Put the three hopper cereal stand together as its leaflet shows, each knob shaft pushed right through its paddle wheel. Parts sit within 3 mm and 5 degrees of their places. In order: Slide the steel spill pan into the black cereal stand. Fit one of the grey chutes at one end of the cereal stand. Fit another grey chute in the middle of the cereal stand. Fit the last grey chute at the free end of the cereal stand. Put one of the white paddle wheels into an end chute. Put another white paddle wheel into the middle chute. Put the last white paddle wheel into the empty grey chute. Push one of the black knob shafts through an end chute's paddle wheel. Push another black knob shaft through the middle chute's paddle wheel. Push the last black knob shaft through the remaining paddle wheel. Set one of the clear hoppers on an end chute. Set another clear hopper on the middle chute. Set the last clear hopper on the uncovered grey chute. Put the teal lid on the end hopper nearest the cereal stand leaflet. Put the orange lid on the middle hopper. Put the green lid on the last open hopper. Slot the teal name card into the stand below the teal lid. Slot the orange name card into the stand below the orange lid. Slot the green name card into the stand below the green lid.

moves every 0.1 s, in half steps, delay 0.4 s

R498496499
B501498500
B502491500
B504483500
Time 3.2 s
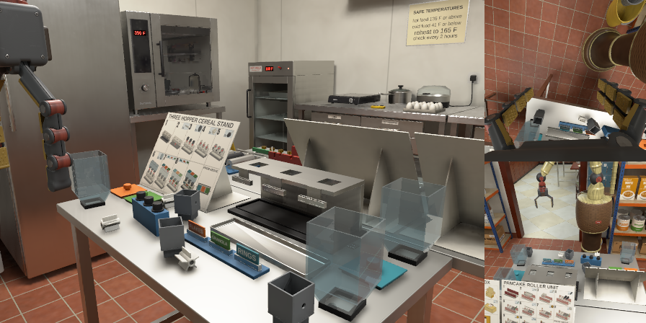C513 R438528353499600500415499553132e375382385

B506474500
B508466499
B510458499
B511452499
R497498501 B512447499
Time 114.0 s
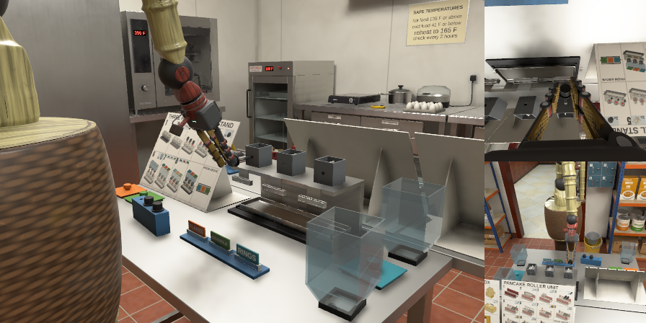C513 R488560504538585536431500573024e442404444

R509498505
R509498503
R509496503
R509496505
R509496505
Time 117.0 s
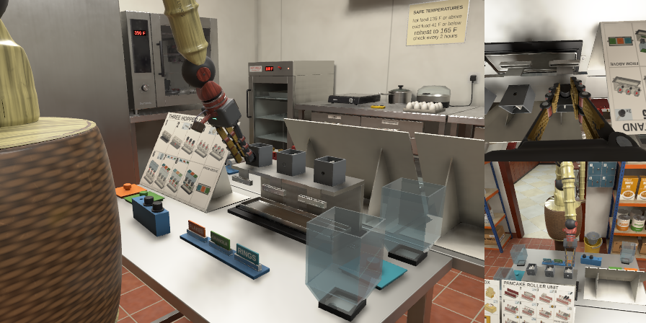C513 R500560515538585536431500573024e448407449

hold
hold
hold
hold
hold
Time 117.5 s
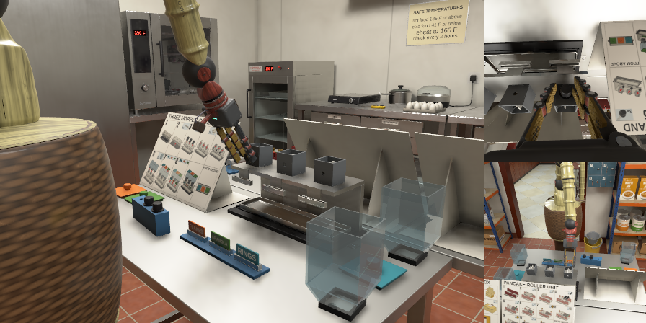C513 R500560515538585536431500573041e449407449

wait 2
R500496494
hold
R501496496
hold
R498496495
R491490489
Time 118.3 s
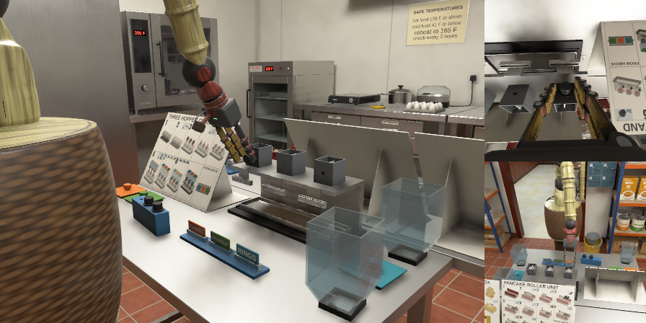C513 R500560515538585536431500573042e448407449

R481482481
R473474474502500501500
R465472473502504507503
R462480476501510517500
R458492486501518528500
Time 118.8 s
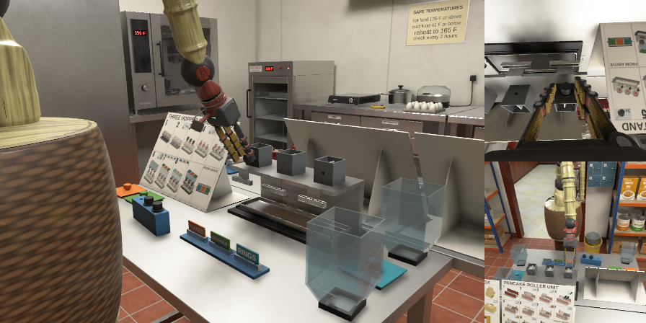C513 R499559514538585536431500573042e448406449

R451510488502526539500
R446518490500530544503
R445520488497534547500
R443518487495534547500
R443520487497534546500
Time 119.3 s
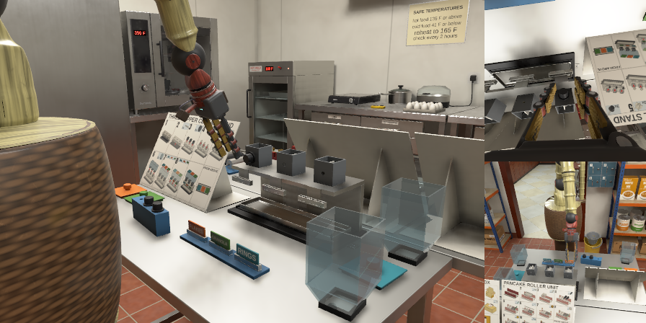C513 R489555509529589534439490579042e444400444

R443520487502536545500
R441518486508536545500
R441518488514534545500
R442518491516534546500e522540486
R444518491514534547500e532542498
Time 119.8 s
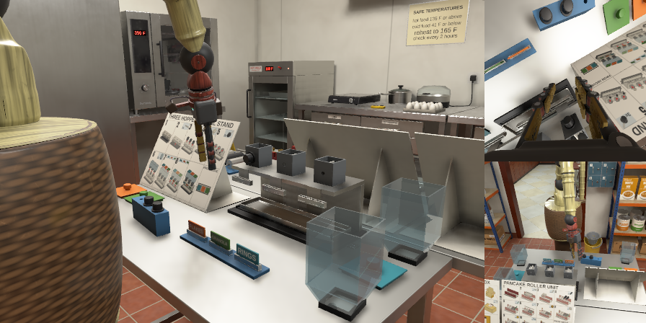C513 R474561507501596527474474593045e448400447

R444518491511532548500
R444518491509530549500
R442518491506528551500
R443518489501526553500
R443518489498524554500
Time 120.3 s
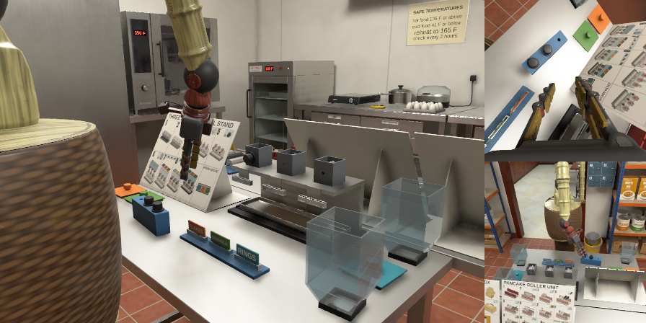C513 R459566504474588540516463591045e452407443

R444516490497522554500
R444516490495518553500
R453514490492514548500
R465510492494510536500
R479504495497506522500
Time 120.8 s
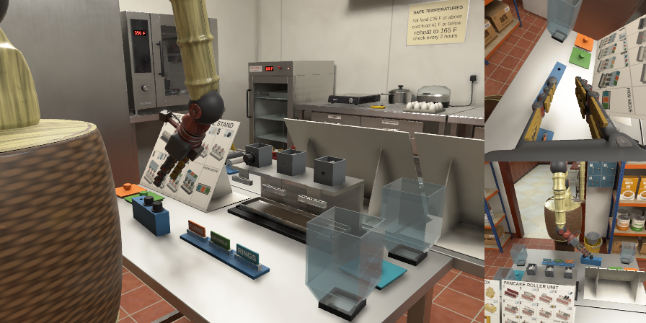C513 R444571503449570550551478583045e461420446

hold
hold
hold
hold
hold
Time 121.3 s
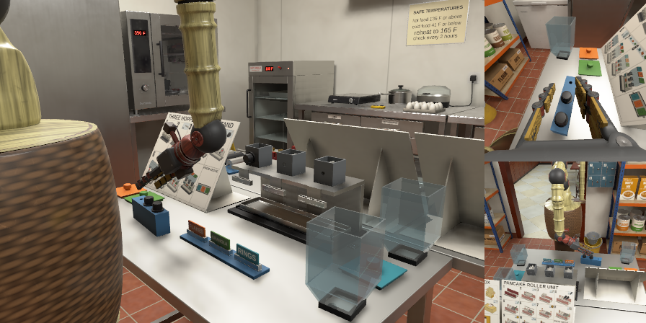C513 R435574501434554553563501578045e467433450

hold
R500498500
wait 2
R498496499
hold
R499498497
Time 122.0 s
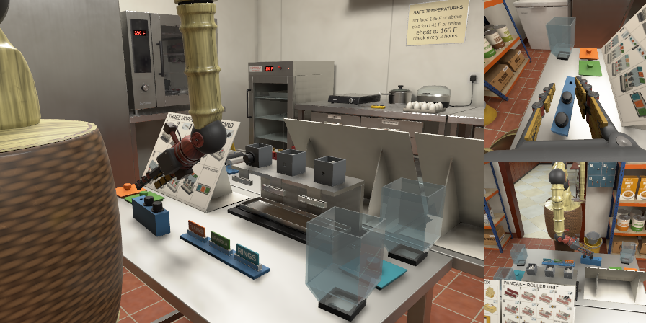C513 R435574501434554553563500578045e468434450

R501502498500502500500
R500510500500502500494
R499518502
R497526501500502500500
R500528500
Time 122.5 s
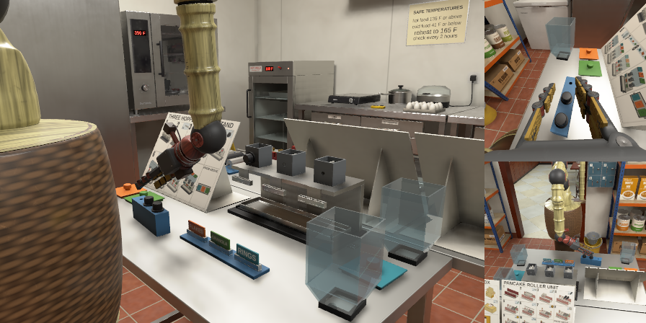C513 R434574501434554553563500578045e467434450

R501526498
R501520498
R499512497
R499504497
hold
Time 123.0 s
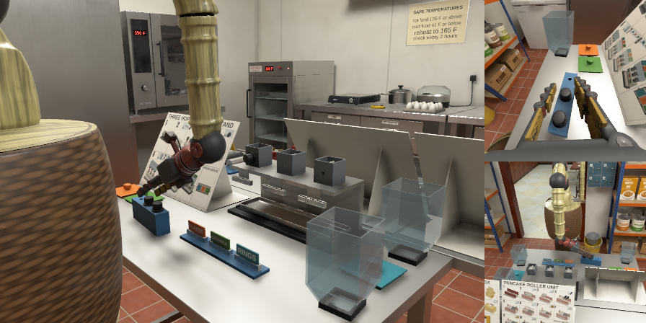C513 R435581502435554554564501577039e468439452

hold
R501498498500500500476
hold
hold
R499496497
hold
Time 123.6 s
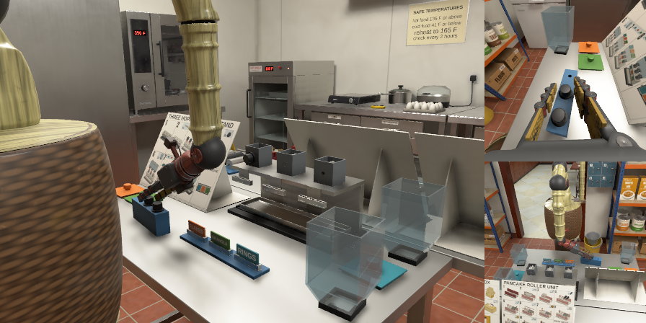C513 R434584502435554554564501577039e469443453

hold
hold
hold
hold
hold
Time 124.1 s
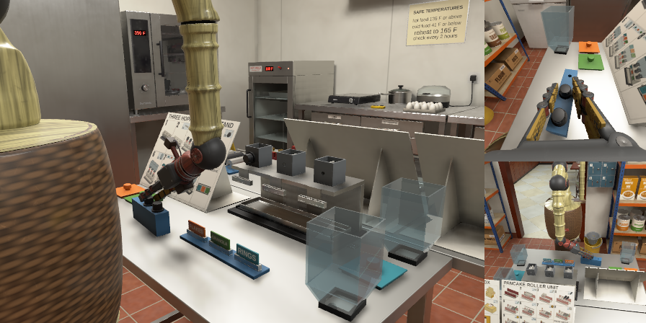C513 R434584502435554554564501577028e469443453

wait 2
R499488497
R499474497
R499454497
R499440497
R499432497
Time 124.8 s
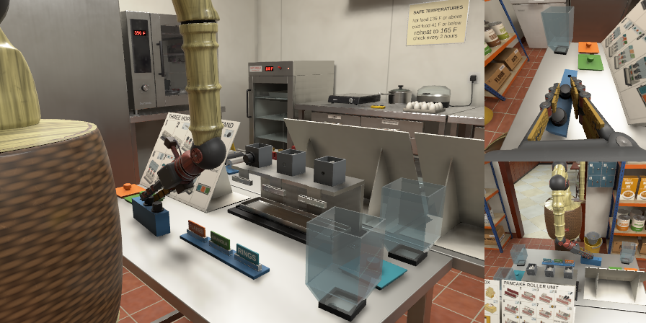C513 R435584502435554554564500577024e469443453

R499430497
R501434496500498500500
R508440494502498494500
R522454491505496480500
R533470484508492465500
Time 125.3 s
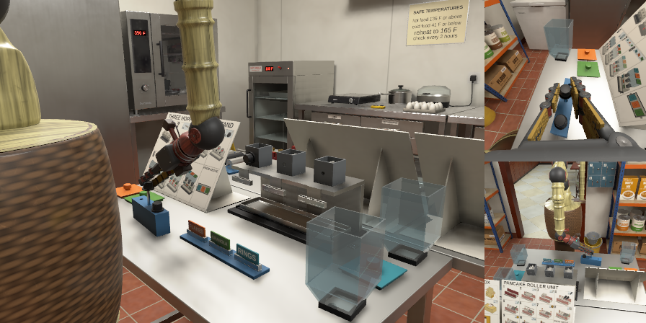C513 R435571502436555554564500576024e466431450

R543482479507488454500
R550490477505488447500
R553496476502486446500
R553498476498482444500
R555498476493480445500
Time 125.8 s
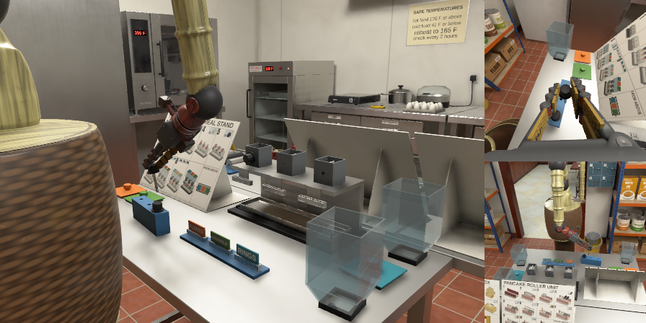C513 R440559500444563554560486579024e461416443

R555496476491480446500
R553496474488478447500
R553498474485476451500
R556498473481474451500
R556498473476474452500
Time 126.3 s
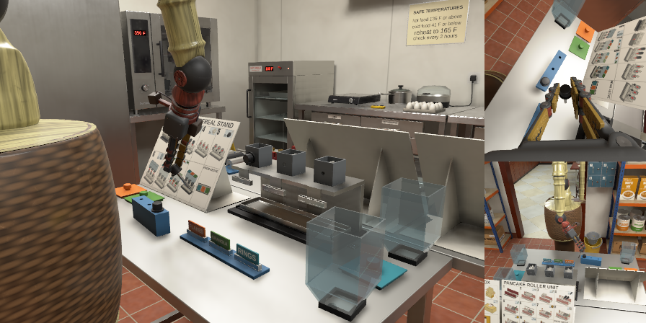C513 R453559494472584547535463586024e451403434

R555496474473474455500
R555496476472474459500
R547498480473476468500
R538500481475480475500
R534502480476482477500e515498560
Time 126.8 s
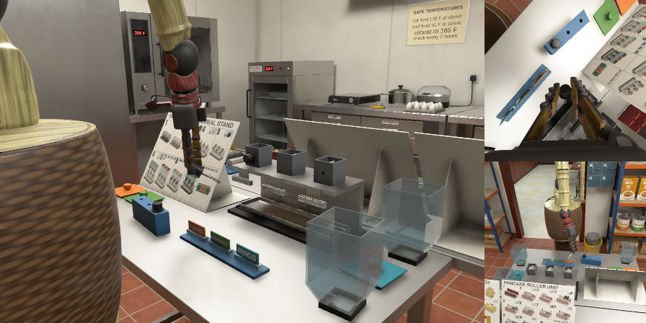C513 R468559487502595530498470595024e443397432

R540502476479478476500
R548496470481472476500
R550496471492470480500
R548496476503470484500
R542496481512472489500
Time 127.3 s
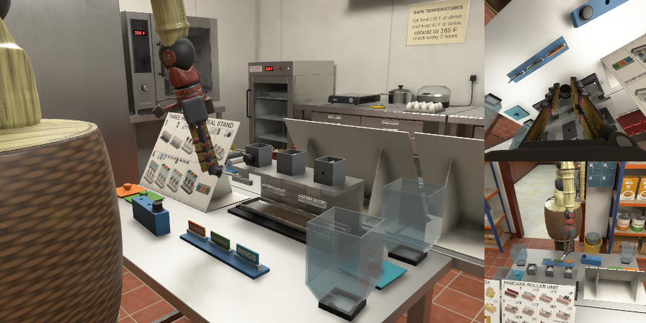C513 R479559483523597511474496597024e446391447

R541496480514472490500
R541496480515472488500
R542496483516472484500
R544498490515474486500
R544502500512478489500
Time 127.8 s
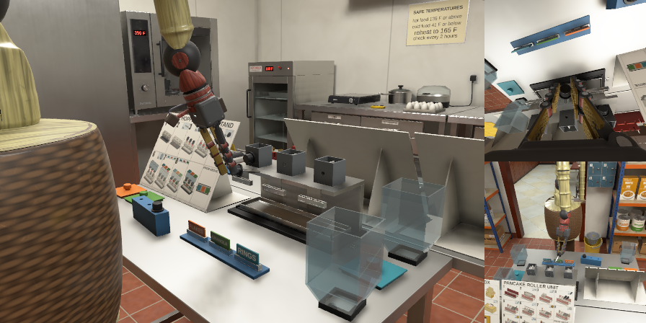C513 R491558477534593517450502587024e449394441

R539504509507486492500
R529506514
R516502510
hold
hold
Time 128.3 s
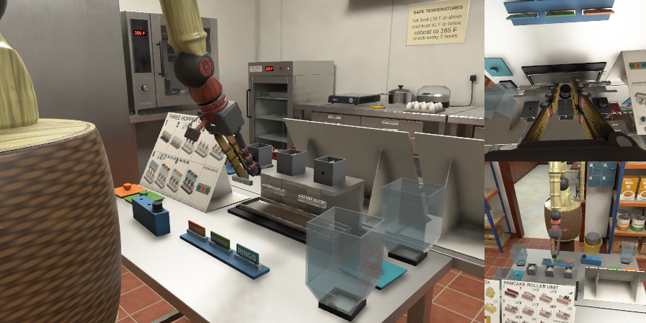C513 R502559475537585536432499573024e451400426

R497496497
hold
R502498501
R503498503
R504500506
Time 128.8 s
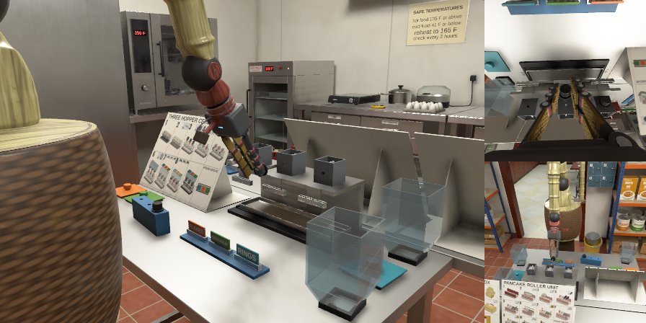C513 R505560477538585537431499573024e453402427

R504500506500498500500
R506500506
R507498504
R506498506
R506496506501498498500
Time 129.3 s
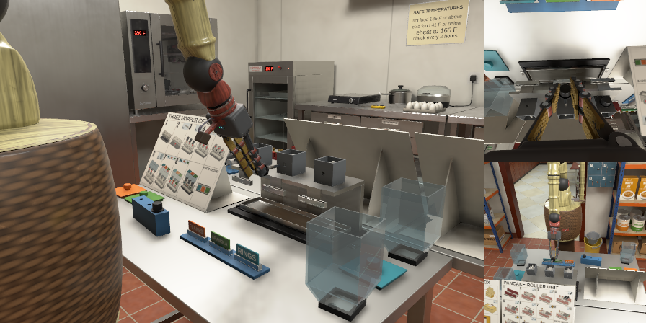C513 R506560478538585537431499572024e454403427

R506496506
R509496505
R509496505
R506496506
R506496506
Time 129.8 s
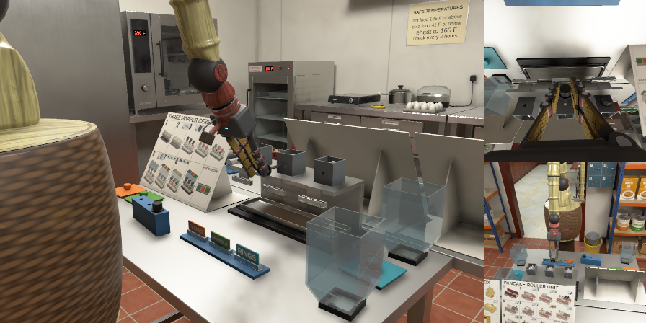C513 R508561480538585538430500571024e455404428

R508496507
R509496505
R507496504
R507498504
R506498506
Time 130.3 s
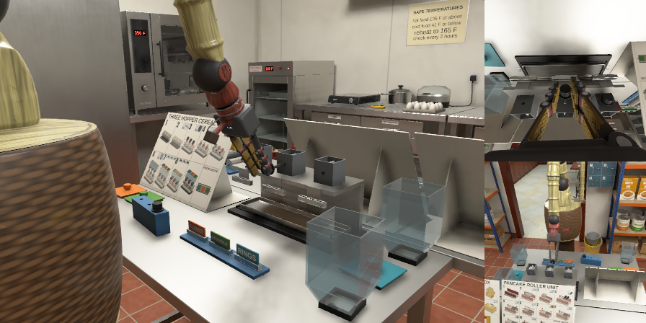C513 R510561482538585538430500571024e456405429

R506498506
R506496506
R509496505
R509496505
R506496506
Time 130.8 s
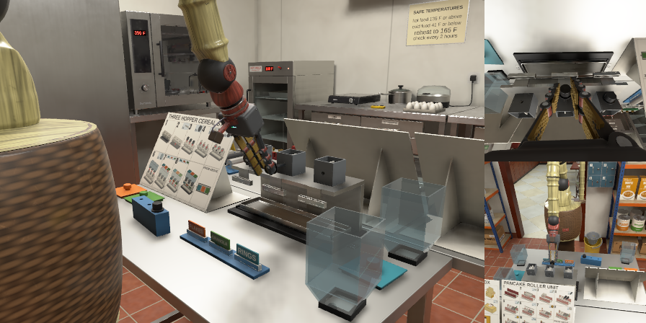C513 R513561484538585538430500571024e457405430

R506496506
R506496506
R509496505
R509496505
R507498504
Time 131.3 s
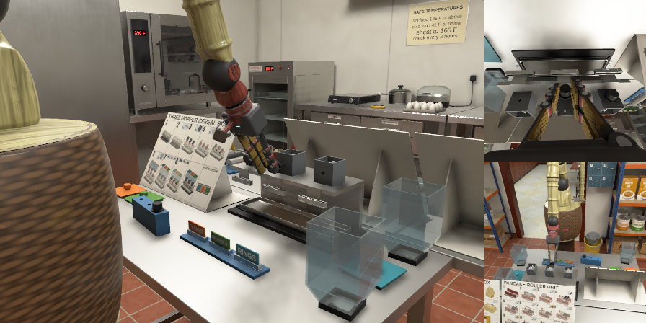C513 R515561486538585538430500571024e458406431

R506498506
R506496506
R506496506
R506496506
R507496504
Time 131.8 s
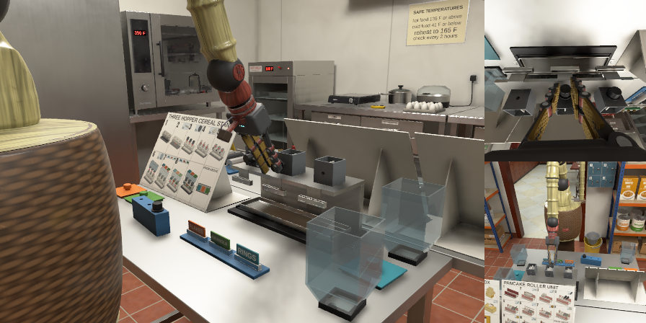C513 R517561488538585538430500571024e459407431

R509496505
R507496504
R506496506
hold
R502496501
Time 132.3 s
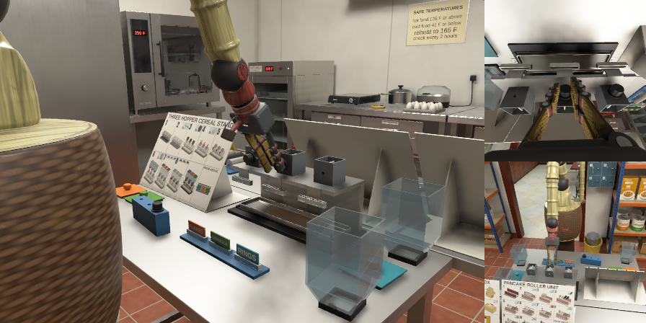C513 R519561490538585538430500571024e459408432

hold
hold
R500496500500500500518
hold
hold
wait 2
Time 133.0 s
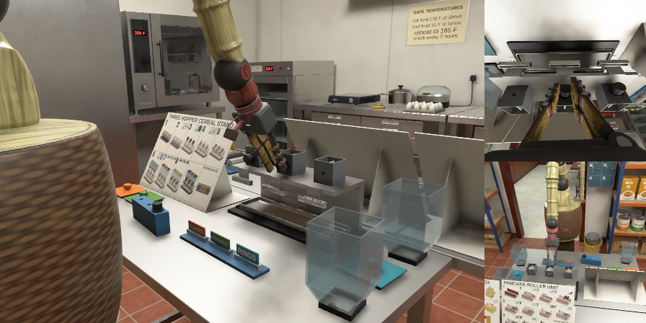C513 R521561491538585538430500571024e460408433

hold
hold
hold
hold
hold
